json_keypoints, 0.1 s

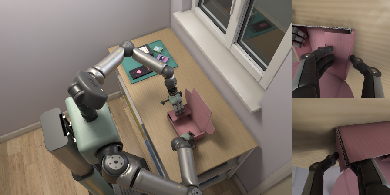R 549 -119 802, 57 23 -79, -13 97 19, 4, tips 0 -13 144, 23 8 145, 0 9 146, -23 9 145. L 554 91 841, 5 -36 -93, 1 93 -36, 40, tips 0 31 144, 23 -29 146, 0 -27 146, -23 -29 146. Base. Camera 140 -598 2202, 16 53 -83, 92 -39 -7
{"right": {"points": [480.3, -147.3, 896.1, 550.8, -131.2, 799.5, 547.5, -107.6, 804.1], "thumb": [0.0, -13.3, 144.1], "index": [23.0, 8.4, 144.7], "middle": [0.0, 8.6, 146.4], "ring": [-23.0, 8.7, 145.3]}, "left": {"points": [547.7, 134.0, 952.8, 554.0, 119.4, 830.1, 553.2, 63.1, 851.5], "thumb": [0.0, 30.9, 144.4], "index": [23.0, -28.7, 146.2], "middle": [0.0, -27.0, 146.5], "ring": [-23.0, -28.6, 146.4]}, "base": [0.0, 0.0, 0.000]}

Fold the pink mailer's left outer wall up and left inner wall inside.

{"right": {"points": [480.6, -147.3, 895.1, 550.9, -128.6, 799.2, 548.2, -109.2, 803.1], "thumb": [0.0, 3.8, 137.0], "index": [23.0, -1.9, 139.7], "middle": [0.0, 1.4, 143.7], "ring": [-23.0, -6.7, 137.5]}, "left": {"points": [524.7, 123.3, 937.9, 552.0, 120.6, 817.3, 549.2, 63.2, 832.6], "thumb": [0.0, 30.0, 144.4], "index": [23.0, -27.7, 146.3], "middle": [0.0, -26.0, 146.4], "ring": [-23.0, -27.6, 146.4]}, "base": [0.0, -0.1, 0.000]}
